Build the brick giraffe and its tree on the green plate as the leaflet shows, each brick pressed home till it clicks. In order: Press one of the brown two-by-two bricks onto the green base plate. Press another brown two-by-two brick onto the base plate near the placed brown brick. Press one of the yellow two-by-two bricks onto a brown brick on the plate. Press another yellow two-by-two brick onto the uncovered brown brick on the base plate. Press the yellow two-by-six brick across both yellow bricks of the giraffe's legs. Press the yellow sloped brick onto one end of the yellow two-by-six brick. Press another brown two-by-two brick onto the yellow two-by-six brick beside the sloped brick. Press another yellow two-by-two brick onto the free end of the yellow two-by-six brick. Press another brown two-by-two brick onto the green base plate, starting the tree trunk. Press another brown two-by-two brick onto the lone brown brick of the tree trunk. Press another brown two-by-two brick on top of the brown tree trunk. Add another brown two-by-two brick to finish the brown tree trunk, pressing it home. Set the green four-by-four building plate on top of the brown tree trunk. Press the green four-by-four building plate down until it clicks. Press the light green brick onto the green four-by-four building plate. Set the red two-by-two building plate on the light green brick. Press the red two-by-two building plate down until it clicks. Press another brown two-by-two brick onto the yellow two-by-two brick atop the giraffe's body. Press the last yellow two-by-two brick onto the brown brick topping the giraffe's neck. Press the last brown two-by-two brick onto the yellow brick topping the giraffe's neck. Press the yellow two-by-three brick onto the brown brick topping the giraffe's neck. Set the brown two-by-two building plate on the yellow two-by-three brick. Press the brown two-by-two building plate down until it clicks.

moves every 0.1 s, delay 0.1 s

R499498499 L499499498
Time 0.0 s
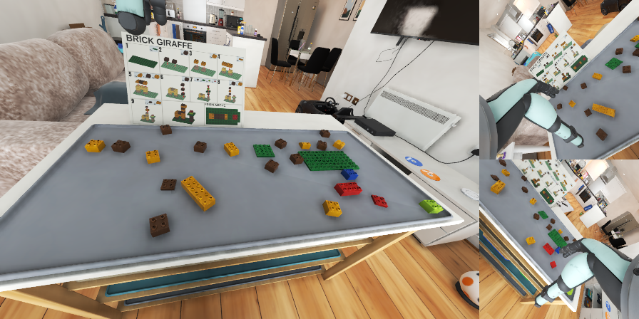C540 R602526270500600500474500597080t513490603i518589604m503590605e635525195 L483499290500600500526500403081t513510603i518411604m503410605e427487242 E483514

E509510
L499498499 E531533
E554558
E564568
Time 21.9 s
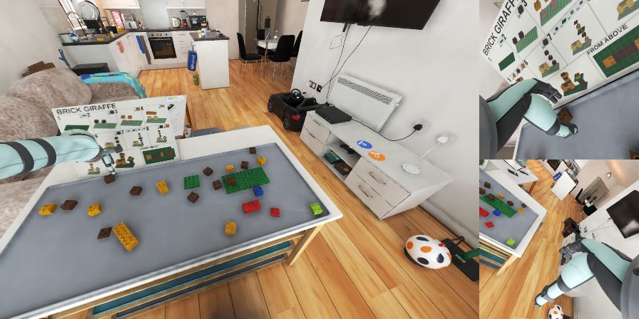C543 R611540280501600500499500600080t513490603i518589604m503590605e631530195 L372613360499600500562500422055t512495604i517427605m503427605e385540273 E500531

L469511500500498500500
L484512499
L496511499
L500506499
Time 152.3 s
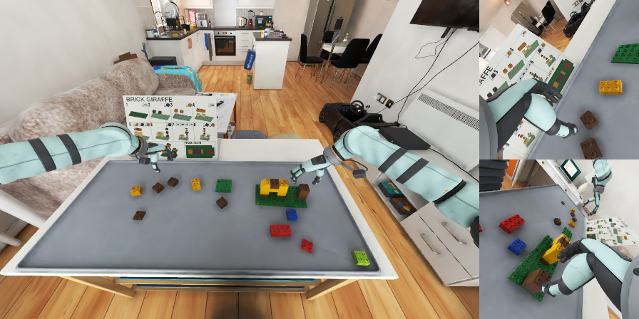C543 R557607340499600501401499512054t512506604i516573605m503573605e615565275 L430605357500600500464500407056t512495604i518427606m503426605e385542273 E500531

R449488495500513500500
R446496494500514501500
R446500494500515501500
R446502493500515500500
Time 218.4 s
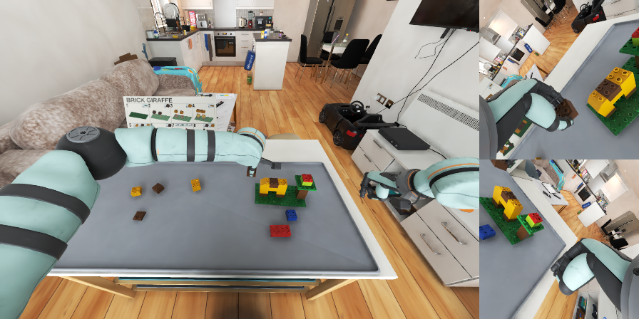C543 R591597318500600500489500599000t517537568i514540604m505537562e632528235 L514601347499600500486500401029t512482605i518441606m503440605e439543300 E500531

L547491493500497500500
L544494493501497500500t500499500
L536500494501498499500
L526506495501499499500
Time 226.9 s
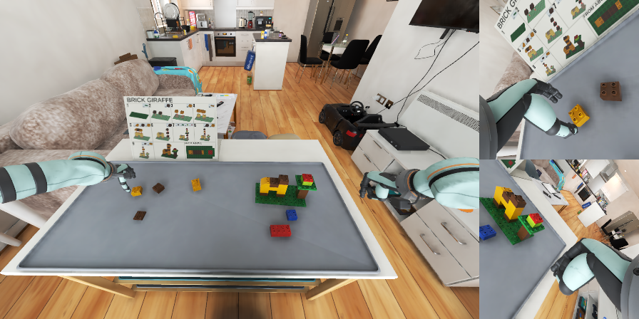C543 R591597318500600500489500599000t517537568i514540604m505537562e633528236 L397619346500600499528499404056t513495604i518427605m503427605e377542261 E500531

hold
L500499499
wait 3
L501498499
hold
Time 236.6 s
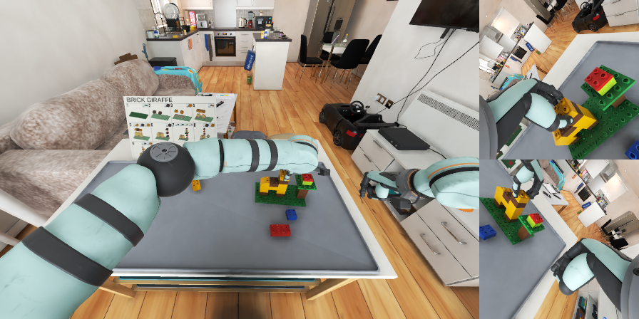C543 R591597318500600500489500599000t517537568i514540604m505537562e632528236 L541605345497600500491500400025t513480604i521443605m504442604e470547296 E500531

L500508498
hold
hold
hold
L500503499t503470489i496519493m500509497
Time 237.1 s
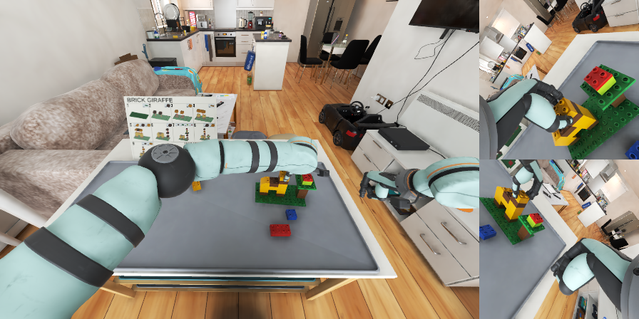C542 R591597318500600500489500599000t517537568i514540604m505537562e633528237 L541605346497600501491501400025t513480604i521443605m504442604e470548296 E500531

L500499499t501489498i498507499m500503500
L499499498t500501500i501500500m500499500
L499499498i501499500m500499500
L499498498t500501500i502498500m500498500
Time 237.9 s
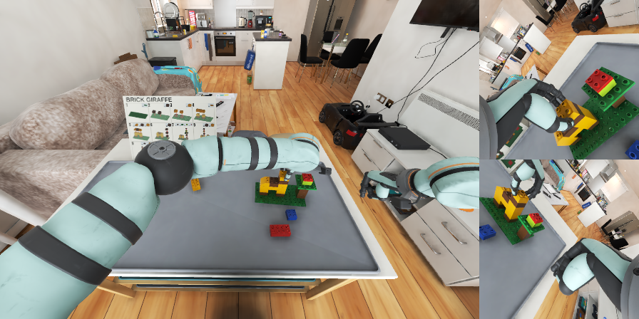C543 R591597318500600500489500599000t517537568i514540604m505537562e632528235 L540602345497600500490500400036t513486604i521438605m504437605e469546296 E500531

L475475500500494500500m499492500
L462484501500492500500t500503500
L451494501500490500500t500501500i499499500e463488508
L447501501499488500500
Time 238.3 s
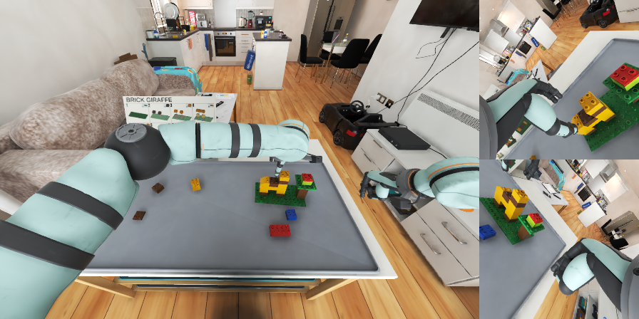C543 R591597318500600500489500599000t517537568i514540604m505537562e632528235 L528594345497600500500500400055t513495604i519427605m503427605e460540298 E500531

L447505501499487500500
L448507501500486500500
L448508501500486500500
L447508501499485500500
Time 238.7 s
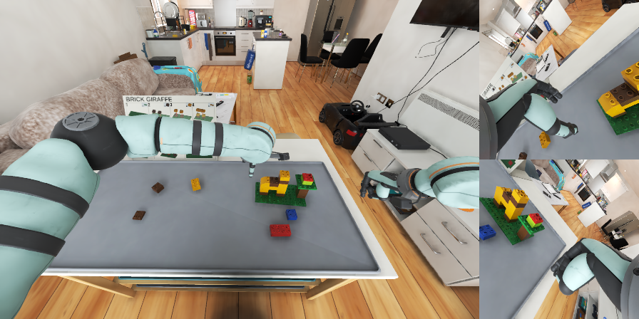C543 R591596317500600500489500599000t517537568i514540604m505537562e632528235 L506597346498600500519501402055t513495604i518427605m503427605e443536300 E500531

L447508502499485500500
L448509502500485500500
L448508501500484500500
L448508501500484501500
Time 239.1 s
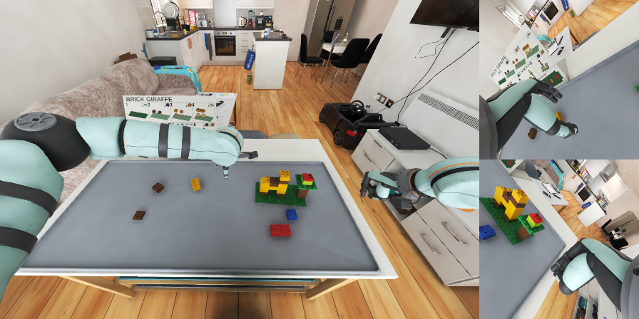C543 R591596317500600500489500599000t517537568i514540604m505537562e632528235 L486600346499600499538500408055t513495604i518427605m503427605e428536298 E500531

L448508501500484500500
L449508501500485500500
L449507501500485500500
L448508501500486500500
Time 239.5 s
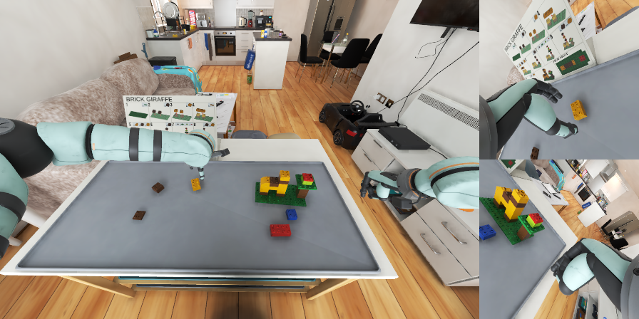C543 R591596317500600500489500599000t517537568i514540604m505537562e632528235 L460605347500600500561500421055t513495604i518427605m503427605e415536294 E500531

L449508501500486500500
L449508501500487500500
L449509501500488501500
L451510502500489501500
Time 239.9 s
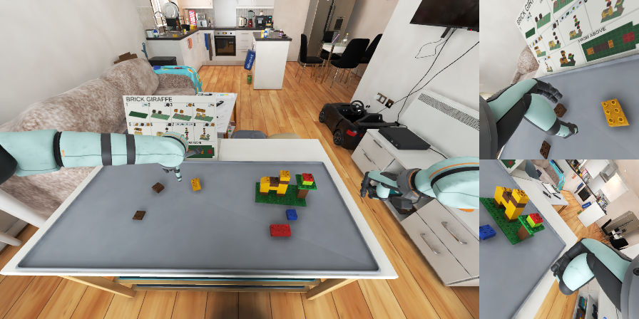C543 R591596317500600500489500599000t517537568i514540604m505537562e632528235 L438609348500600499576499436055t513495604i518427605m503427605e403537288 E500531

L455512501501490500500
L464514500501492500500e490506493
L474515500500495500500
L486514500500497500500
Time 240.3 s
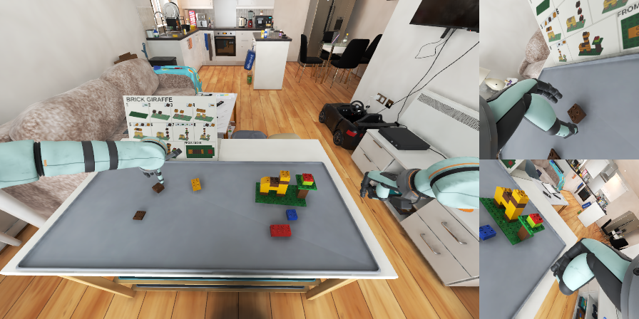C543 R591597318500600500489500599000t517537568i514540604m505537562e633528235 L420616349500600500585500447055t513495604i518427605m503427605e396540284 E500531

L496511500
L500506499
hold
hold
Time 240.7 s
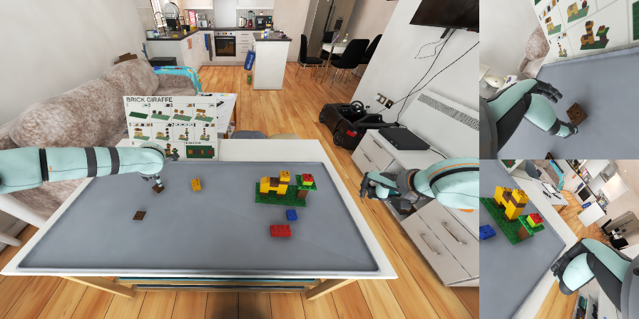C543 R591597318500600500489500599000t517537568i514540604m505537562e633528235 L418620349500600500586500448055t513495604i518427605m503427605e396543284 E500531

hold
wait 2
L501499500
hold
hold
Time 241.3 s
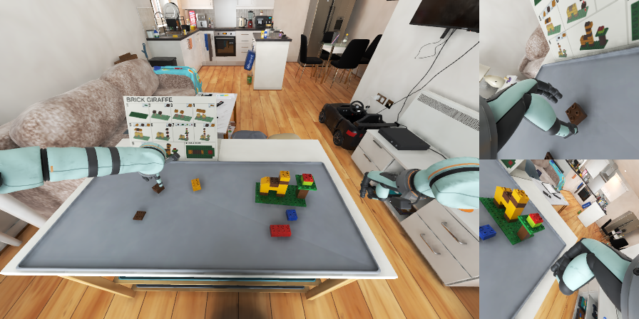C543 R591597318500600500489500599000t517537568i514540604m505537562e633528235 L418620349500600500585500448055t513495604i518427605m503427605e396543284 E500531

hold
L499506499t500494500i500506500m500505500
L499514500t500488500i500511500m500511500
L499518501t500488500i500512500m500512500
L499518500t500495500i500503500m500501500
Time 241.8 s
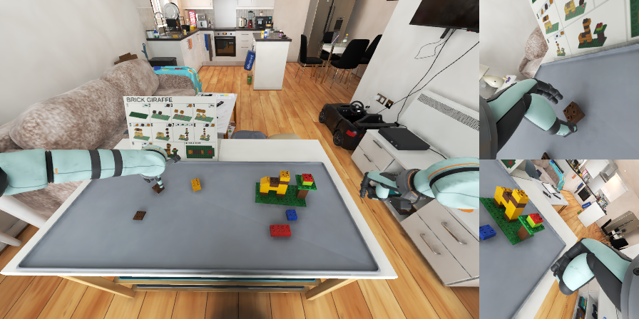C543 R591597318500600500489500599000t517537568i514540604m505537562e633528235 L418623349500600500585500448050t513492604i518430605m503429605e397545285 E500531

L499513499t501483497i499510498m500505499
L499506499t500498500i500502500m500503500
L500501499t500492499i500508499
Lt502484496i500513497m500505499
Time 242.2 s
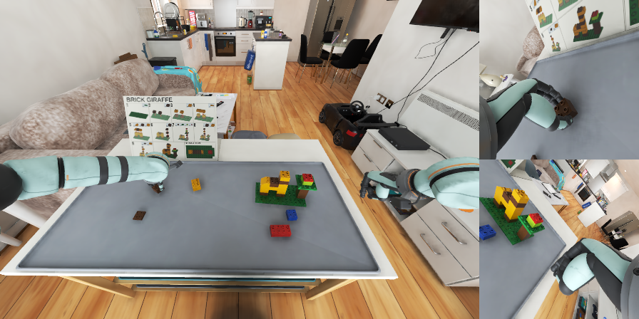C543 R591597318500600500489500599000t517537568i514540604m505537562e633528235 L418630350500600500585500448029t513480604i518439605m503438605e398549286 E500531

Lt502482494i499514496
Lt502484496i499513497m500506499
Lt501489497i499510498m500504499
Lt501492499i500508499m500503500
Lt501495499i500506499m500502500
Lt501496499i500505499m500501500
L500499499t501498500i500503500
L500492499t500499500
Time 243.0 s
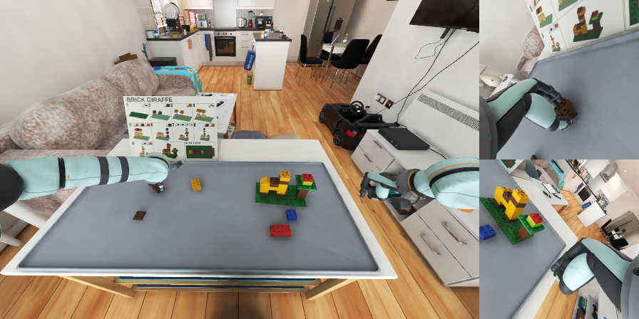C543 R591597318500600500489500599000t517537568i514540604m505537562e633528236 L418630350500600500585500448028t513481604i518441605m503440605e398549286 E500531

L502482499500501500500
L512474498500504500500t500499500i500502499
L524470497500507500500m501500500
L536472497500509500500
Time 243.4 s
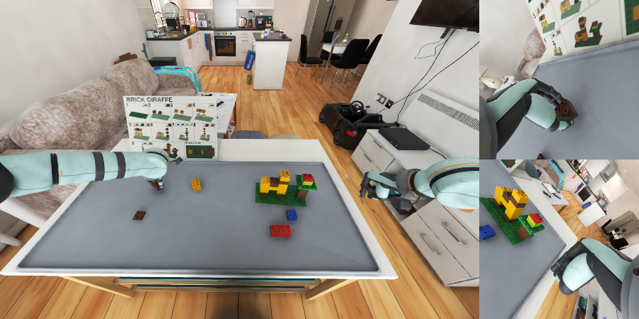C543 R591597318500600500489500599000t517537568i514540604m505537562e633528235 L420623350500600500584500446030t513482604i518441606m503440605e397545285 E500531

L544476497500510500500e516487510
L547480497500511500500e520489512
L549483497500512500500t501497500m499501500
L549484497500513500500
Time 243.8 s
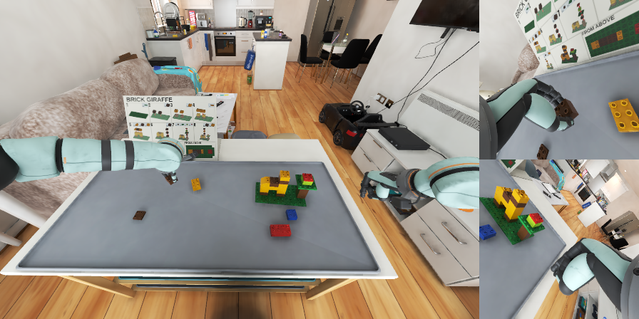C543 R591597318500600500489500599000t517537568i514540604m505537562e632528235 L439613349500600500575500434030t513483605i518441605m504440605e403539289 E500531

L549485496500514500500
L550485496500515499500
L549486496500515499500t500498499i500501500
L549486497500514500500
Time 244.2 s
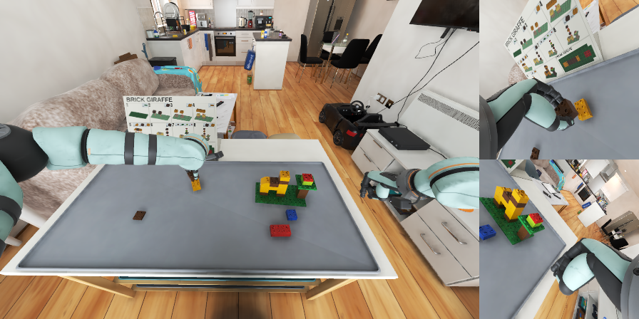C543 R591597318500600500489500599000t517537568i514540604m505537562e632528235 L458607348499600500561501421030t513482605i518441605m503440605e413537294 E500531

L549486497500515500500t500499500
L549485497500515499500
L548485496500515499500t500496500i499503500
L548485496500515499500
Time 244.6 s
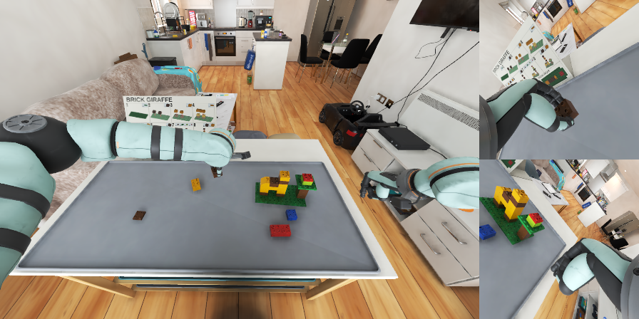C543 R591597318500600500489500599000t517537568i514540604m505537562e632528235 L483601347499600500539500408030t513483605i518441605m503440605e426536298 E500531

L549485496500514499500t500497499i500502500
L549486496501514499500
L548485496501514500500
L548485497500513500500t500498500
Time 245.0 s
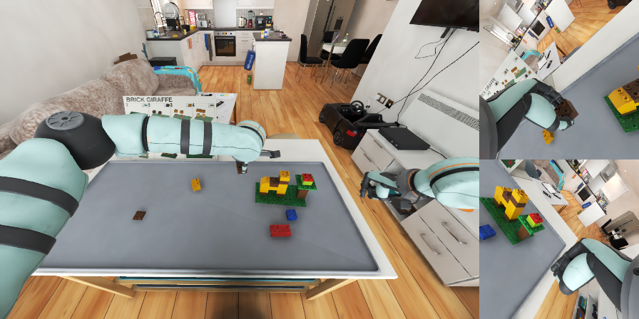C543 R591597318500600500489500599000t517537568i514540604m505537562e632528235 L505595346500600500518500402029t513482604i518441606m503440605e439536300 E500531

L549486497500512499500i500501500
L548488496501511499500
L545491496501509499500t500498500
L537497497501507499500
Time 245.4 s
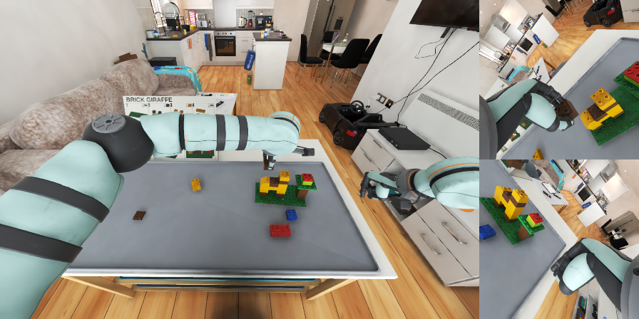C543 R591597318500600500489500599000t517537568i514540604m505537562e632528235 L527590345499600500499500400030t513483605i518441606m503440605e456537299 E500531

L527504498501506499500
L514509498
L503510499
L499506499e503502499
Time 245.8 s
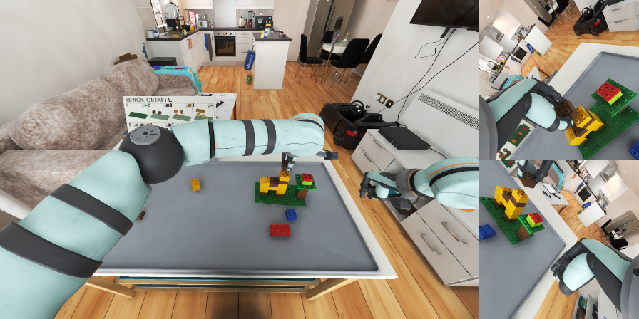C543 R591597318500600500489500599000t517537568i514540604m505537562e632528235 L540591344499600500490500400030t513483605i518441606m503440605e467540296 E500531

hold
hold
hold
hold
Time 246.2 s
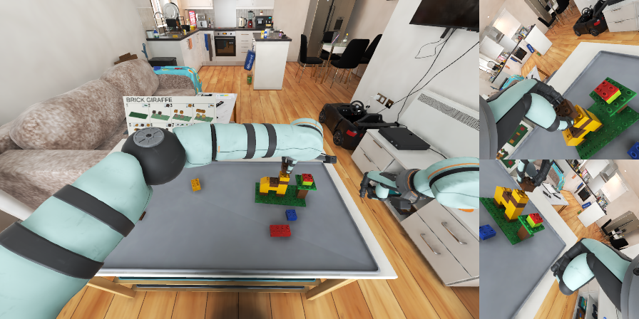C543 R591597318500600500489500599000t517537568i514540604m505537562e632528236 L541593344500600500491500400030t513483605i518441606m503440605e467540296 E500531

R499498499
L497498499
hold
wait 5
L499504499499500499500
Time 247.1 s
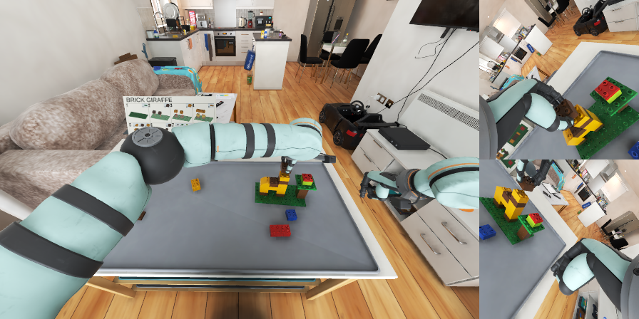C543 R591597318500600500489500599000t517537568i514540604m505537562e632528235 L540593345500600500491500400030t513483605i518441606m503440605e467540296 E500531

L500509499498499498500
L500508500
L499506500
L499504499
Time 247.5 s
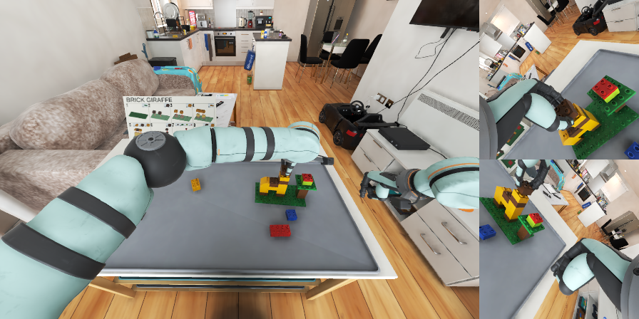C543 R591597318500600500489500599000t517537568i514540604m505537562e632528235 L540597345502600499491499400030t513483605i518441606m503440605e467543296 E500531

L499503498
hold
L499500499
L499500499
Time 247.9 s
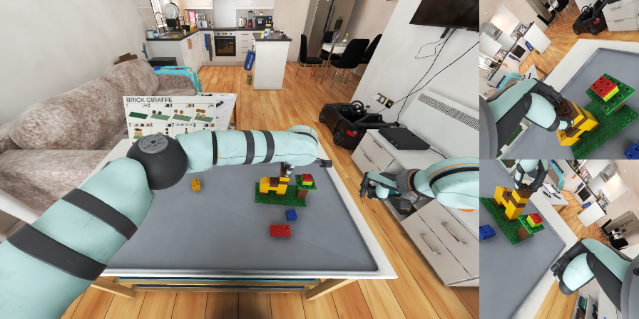C543 R591597318500600500489500599000t517537568i514540604m505537562e632528235 L541599345502600499492499400030t513482605i518441606m503440605e467544296 E500531

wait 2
Lt500495499i500503499
Lt501483496i499511497m501505499
Lt503470489i499519493m501510497
Lt504461482i499525490m501513495
L499499499i499525490
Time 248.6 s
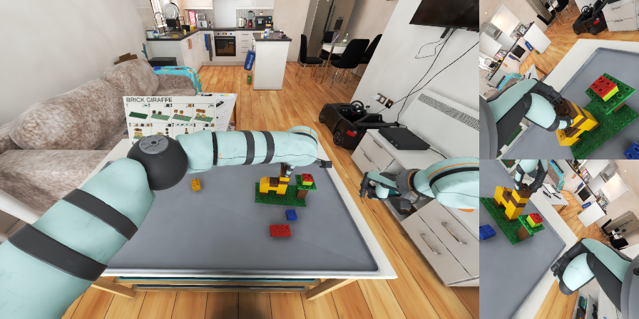C543 R591597318500600500489500599000t517537568i514540604m505537562e632528235 L541599345502600499491499400027t513480604i518442605m504441605e467544296 E500531

L499501499i499526490m500513495
L498503499
L498506499
L498509499
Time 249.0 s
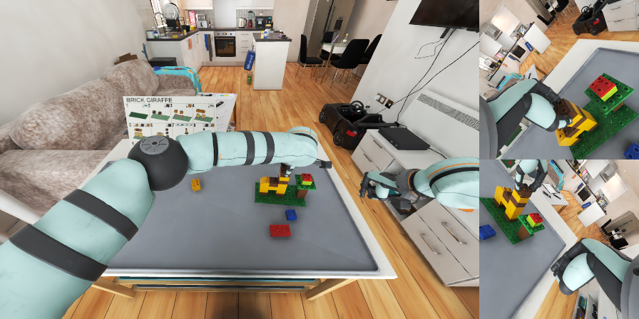C543 R591597318500600500489500599000t517537568i514540604m505537562e632528236 L541599345502600499491499400025t512479604i514442605m503441605e467544297 E500531

L498509499
L498508499
L498508499
hold
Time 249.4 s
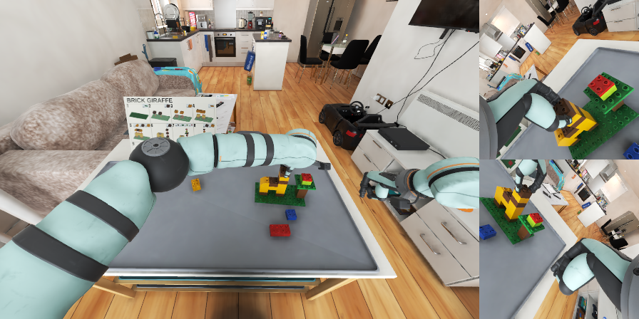C542 R591597318500600501489499599000t517537568i514540604m505537562e632528237 L541601346502600499491500400025t512479604i514442605m503441605e467545297 E500531

hold
L498504499t502480494i502514496m500507498
L498500499t500499500i500501500m500501500
L498499499t500501500i500499500m500499500
Lt500501500i499498500m500498500
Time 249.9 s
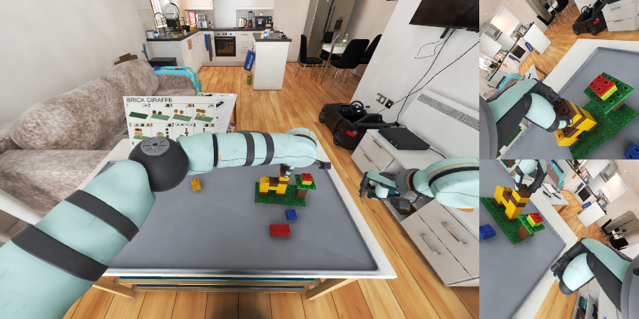C543 R591597318500600500489500599000t517537568i514540604m505537562e632528236 L541600345502600499491499400028t512481604i515441605m503441605e467545297 E500531

L498498498t500501500i499498500m500498500
L498495498t500501500i499497500m500497500
L499489498t500509500i501491500m500491500
L498482499t500513500i501487500m500487500
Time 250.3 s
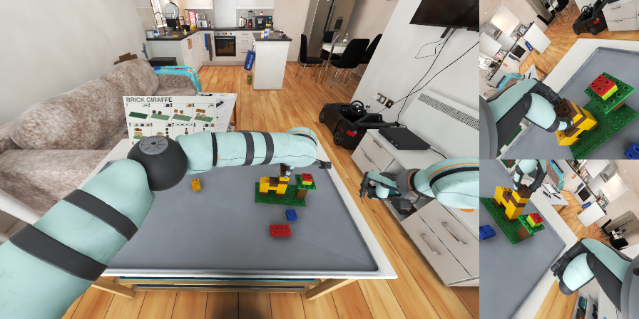C543 R591597318500600500489500599000t517537568i514540604m505537562e632528235 L540600345502600499491499400032t512483604i514439605m503438605e467544296 E500531

L488478501500504500500i503490500m501490500
L476478502500508500500t501506500i503495500m501495500
L463487504500511500500
L453499506500514500500
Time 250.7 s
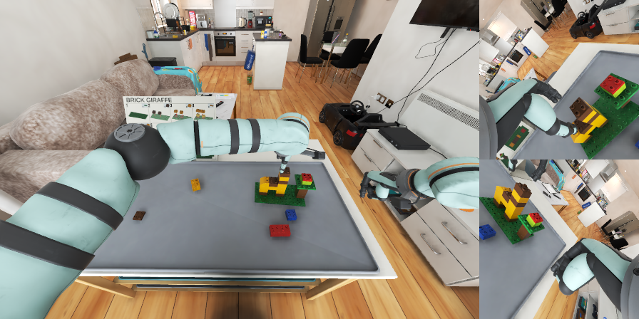C543 R591597318500600500489500599000t517537568i514540604m505537562e632528235 L533591346501600499483499401055t512495604i517427605m504427605e460540298 E500531

L451507506500516500500e445507504
L453511506500517500500
L457511505500517500500
L458511505499517500500
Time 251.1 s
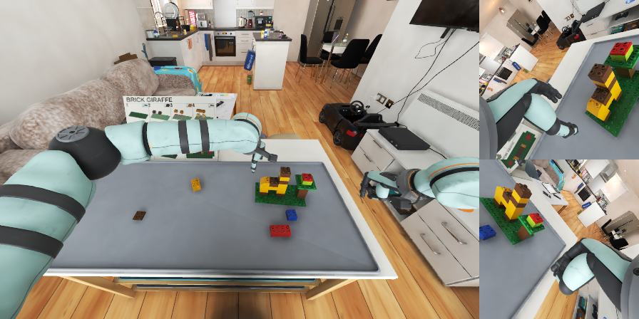C543 R591597318500600500489500599000t517537568i514540604m505537562e632528235 L513595349501600499460500409056t513495604i517427605m504427605e436542300 E500531

L459511505500517501500
L460511505500517501500
L460511505500517500500
L459511505500517500500
